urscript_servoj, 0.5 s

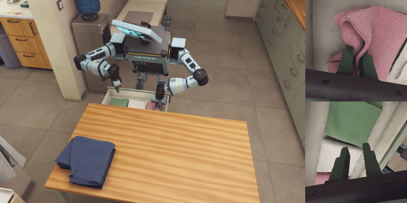R joints 116 49 -81 127 -86 97 -46, 392 -190 865, -8 0 -100, -82 -56 7, 24. L joints 121 39 -116 124 -107 61 -92, 393 133 716, 1 -13 -99, 0 -99 13, 11. Torso joints 330. Base. Camera 1671 326 2033, -71 -13 -69, -17 98 0
servoj([2.0309, 0.8498, -1.4179, 2.2204, -1.4969, 1.6916, -0.7969]) # right
rq_move(200) # right
servoj([2.1161, 0.6789, -2.0289, 2.1556, -1.8591, 1.0665, -1.6076]) # left
rq_move(229) # left
set_torso([0.330])
set_base([0.000, 0.000, 0.0000])

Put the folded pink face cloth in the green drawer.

servoj([2.1033, 0.6472, -2.0389, 2.1389, -1.8812, 1.0908, -1.5775]) # left
rq_move(240) # left
set_base([0.000, 0.000, 0.0001])
